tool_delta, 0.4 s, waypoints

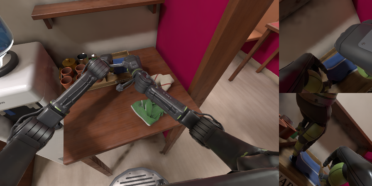R -61 477 566, -16 69 71, -33 -71 62, 10, tips 15 29 124, 15 64 126, 7 44 73, -10 40 66, -22 39 60. L -148 483 545, 3 93 36, 14 35 -93, 10, tips 15 -30 124, 15 -64 125, 7 -45 73, -10 -40 66, -22 -39 59. Base. Head -8 52. Camera 536, 0 79 61, 100 0 0

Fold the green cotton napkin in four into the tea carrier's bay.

R484503419503510500501t500500500i500500500m500500501r500500500l500500500 L510535423498500500501t500500500i500500500m500501501r500500500l501500501 B500500500 E500500
